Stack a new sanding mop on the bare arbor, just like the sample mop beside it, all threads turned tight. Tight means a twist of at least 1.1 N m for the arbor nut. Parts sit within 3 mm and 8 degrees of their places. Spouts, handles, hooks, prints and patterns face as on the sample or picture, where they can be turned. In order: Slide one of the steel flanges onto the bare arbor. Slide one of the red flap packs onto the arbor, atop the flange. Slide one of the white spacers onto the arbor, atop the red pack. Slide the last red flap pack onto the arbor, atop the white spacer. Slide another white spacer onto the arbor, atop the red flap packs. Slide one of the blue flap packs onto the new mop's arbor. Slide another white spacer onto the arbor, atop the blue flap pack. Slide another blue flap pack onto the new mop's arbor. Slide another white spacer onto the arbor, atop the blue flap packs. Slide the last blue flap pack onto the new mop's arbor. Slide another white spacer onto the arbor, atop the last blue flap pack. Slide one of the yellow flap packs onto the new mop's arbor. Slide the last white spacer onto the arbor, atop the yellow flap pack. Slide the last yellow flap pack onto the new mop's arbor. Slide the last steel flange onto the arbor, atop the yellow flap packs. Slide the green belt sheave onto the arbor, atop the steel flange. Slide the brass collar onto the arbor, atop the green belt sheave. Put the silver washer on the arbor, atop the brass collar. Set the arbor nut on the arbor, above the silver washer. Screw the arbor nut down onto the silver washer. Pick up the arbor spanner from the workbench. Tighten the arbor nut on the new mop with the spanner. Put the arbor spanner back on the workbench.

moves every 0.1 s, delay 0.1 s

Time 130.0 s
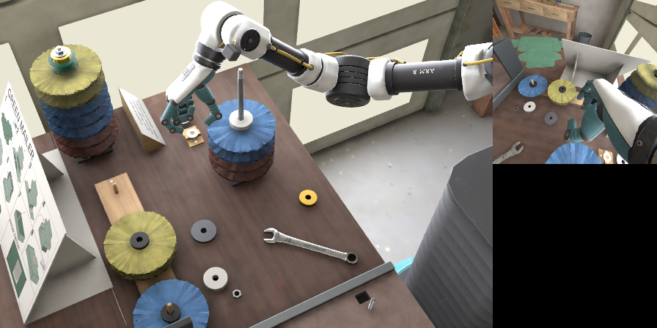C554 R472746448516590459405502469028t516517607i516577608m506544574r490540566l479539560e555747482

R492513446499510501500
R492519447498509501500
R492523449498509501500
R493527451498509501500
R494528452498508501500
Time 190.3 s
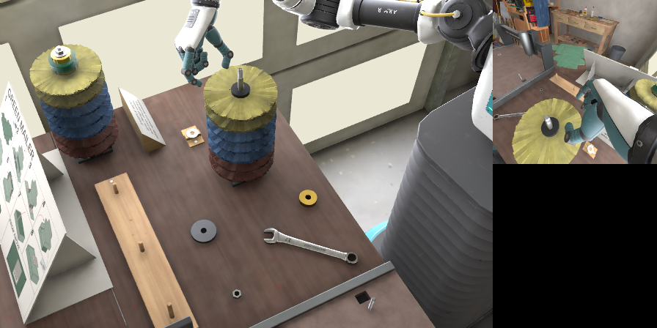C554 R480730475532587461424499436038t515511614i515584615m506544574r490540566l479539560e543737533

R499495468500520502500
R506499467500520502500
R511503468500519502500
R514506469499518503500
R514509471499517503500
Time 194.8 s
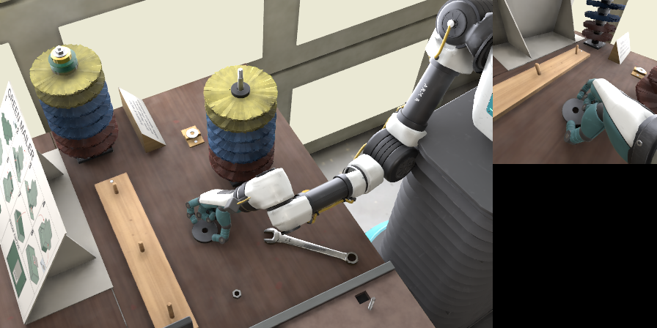C554 R475808431467587463425500567032t515514609i516579608m506544568r490541561l478541555e581782466

R501496500t501514497i501488496m500500498r500501498
R501495500
R501492500t501515497i501486496l501500499
R501488500
R502480499500498500500t501516496i502485495m500501499r500500499l500501499
R503470498500494500500t502517496m500501498
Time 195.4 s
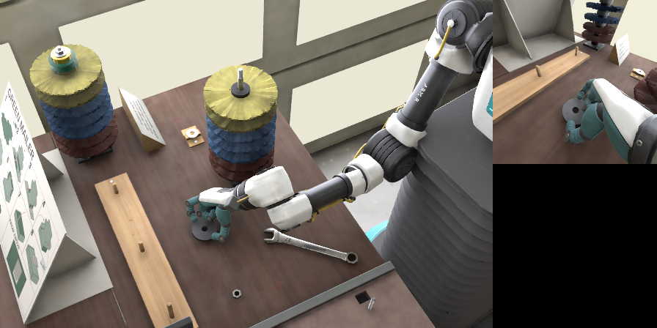C554 R475805431467587463425500566032t515514610i516579608m506544566r490542559l479540553e581782465

R504459495500489500500t502518495i503484495r500501499l500501499
R507450492500485500500
R510443490500482500500t502519495i503482494m500500499r500501499
R512440490500482500500
R513442493501482500500t501520495m500500499r499500498l500500499
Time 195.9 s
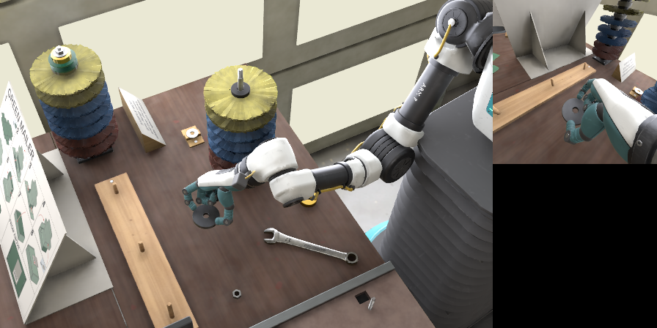C554 R478782427477587456412500547033t516514609i516579608m506545564r490543557l478542552e577779463

R513442496501480500500
R513444501500479500500
R513447507500479500500
R513453513500481500500
R512459518499482500500
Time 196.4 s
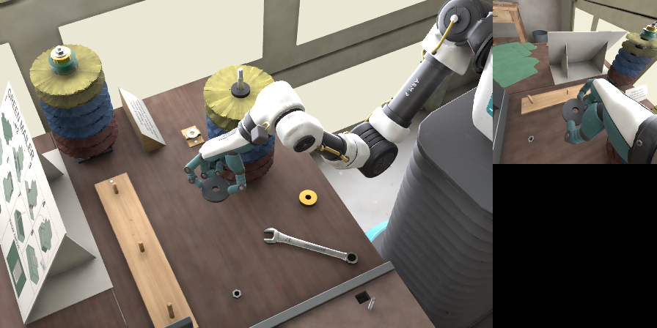C554 R484757427491587451401500517033t515514610i516579608m506545563r490543556l478542551e566773464

R512467521499483500500
R511472523500485500500
R509475523500486500500
R508477522500487500500
R507479521500488499500t503520494
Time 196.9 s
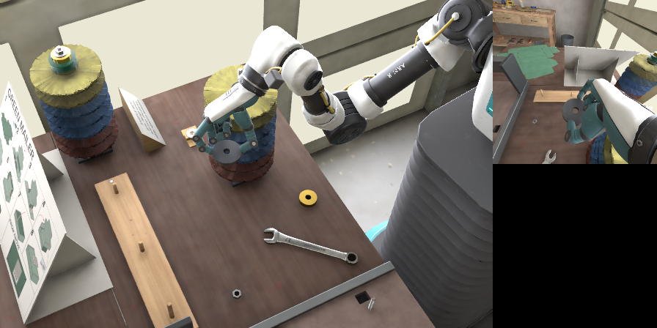C554 R491740438506587451401499485033t515514610i516579608m506545563r490543556l478542551e549765489

R506478521500488499500
R505477522499487499500
R505477523499487499500
R504476525500486499500
R503475526500485499500
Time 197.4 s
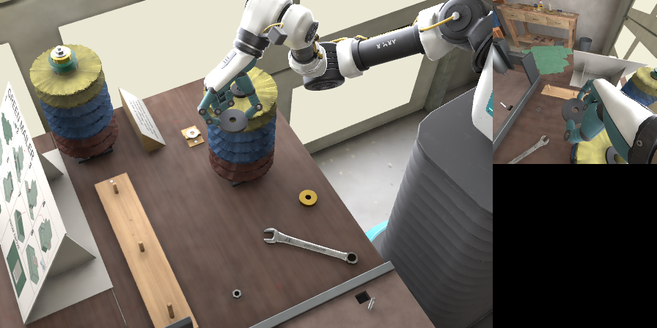C554 R494730450518587454407500463032t516515609i516579608m506545563r490543556l478542551e543751518

R503474528500484500500
R504475531499483500500
R505477533499481500500
R506482533499480500500
R506489529500480500500
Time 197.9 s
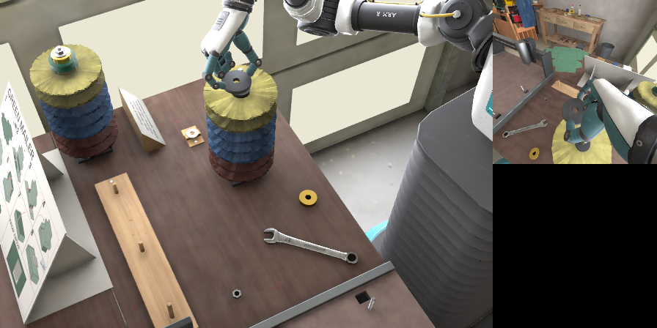C554 R496718466531587462423500436032t516515609i516579608m506545563r490543556l478542551e544732538

R505497524500480499500
R503505517500482499500
R502511510500486500500
R502510504500491500500
hold
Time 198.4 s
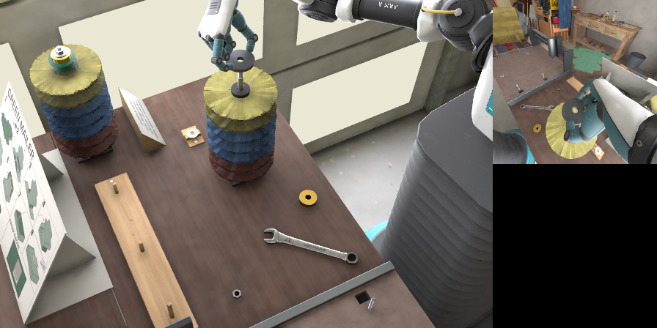C554 R497720476542587473446500416032t516515609i516579608m506545563r490543556l478542551e544730539

R502499500
R502498499
hold
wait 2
R501502500500499501500
R501506500
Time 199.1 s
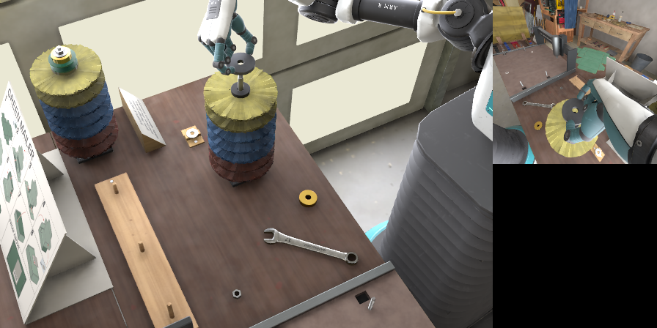C554 R497721477543587474447500415032t516515609i516579608m506545563r490543556l478542551e544731539

R501508500
R501509500
R502510500
R502511500
R502511500
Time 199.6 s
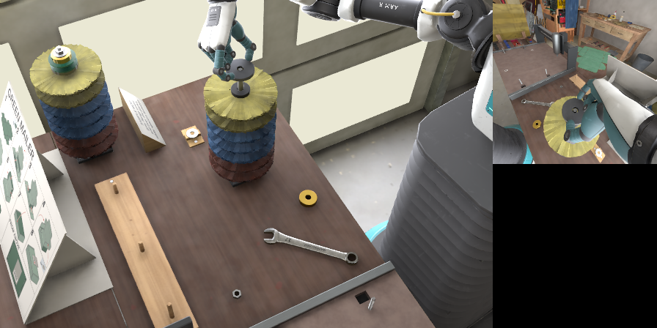C554 R497727477542587474448500415032t516515609i516579608m506545563r490543556l478542551e547731542

R501512500
R501513499
R501514499
R502514500t500520494
R502513500t500515496i502486496
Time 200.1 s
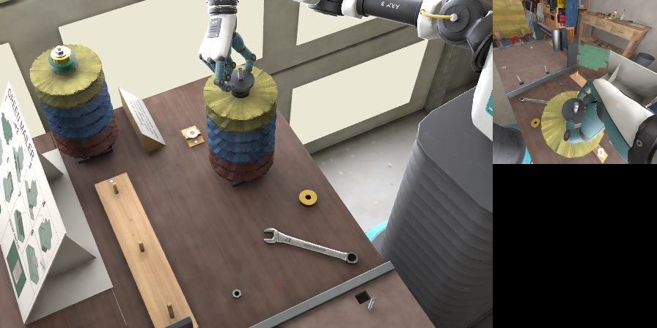C554 R497735477542587474448500415032t516515609i516579608m506545563r490543556l478542551e550731546

R502507500t500505499i500495499
Rt501499502i500501502
Rt500497505i500503505
hold
hold
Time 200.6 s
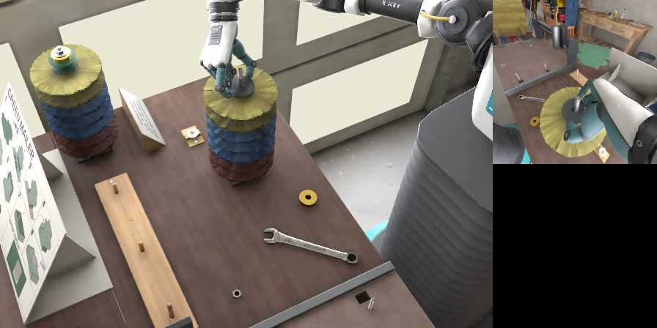C554 R497738477542587474448500415035t516513612i516581612m506545563r490543556l478542551e551731547

Rt500499502i500501501
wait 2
Rt500501499i499501502m500499502r500499502l500499501
Rt499500499m500499506r500499504l501498503
Rt499499499m500498507l501498506
Rm500500506
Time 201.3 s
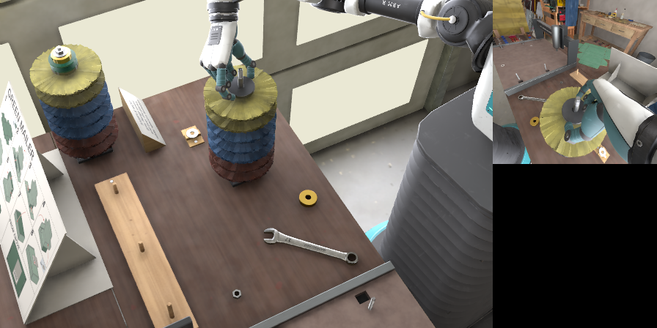C554 R497738477542587474448500415037t515511614i515584616m506543568r490541559l478540554e551731547

Rm500500505r501498504
R497494502l500500502
R491486505m500500503r500498503l500500502
R487480508r500500502
R487479508r500500502
